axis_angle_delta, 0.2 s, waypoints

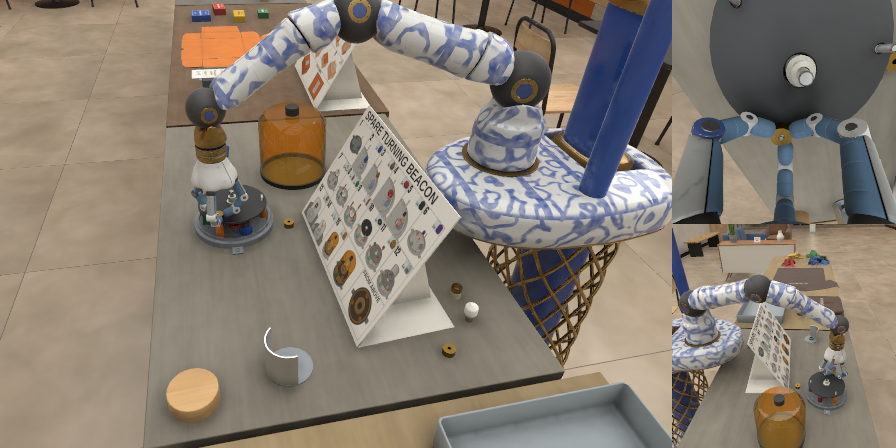R 655 -64 63, 0 1 -100, -70 71 1, 18, tips 0 -19 131, 13 7 132, -13 10 132. Base. Camera 635 848 722, -20 -77 -60, -97 23 4

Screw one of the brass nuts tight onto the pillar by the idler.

position: 0.1 -0.1 0.1; rotation: -0.02 0.02 -1.00 27.4; gripper: 0.3; thumb: 0.0 1.0 -0.6; index: -1.4 -0.8 -1.2; middle: 1.4 -1.0 -1.1
base: 0.0 0.0 0.0
